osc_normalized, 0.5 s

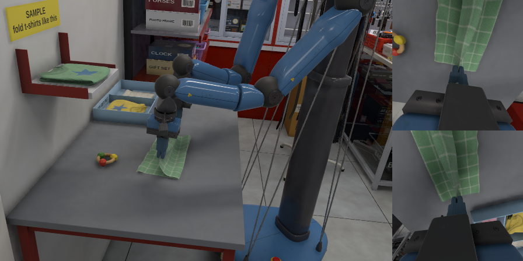R 487 -115 894, 5 -3 -100, 83 -55 5, 2. L 623 92 893, 4 -3 -100, -83 55 -6, 2. Base. Camera 963 995 1443, -41 -80 -43, -90 42 7

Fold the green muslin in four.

[0.124, -0.082, -0.164, 0.019, 0.030, 0.001, 1.00, 0.125, -0.083, -0.164, 0.026, 0.031, 0.001, 1.00, 0.000, 0.000, 0.000]
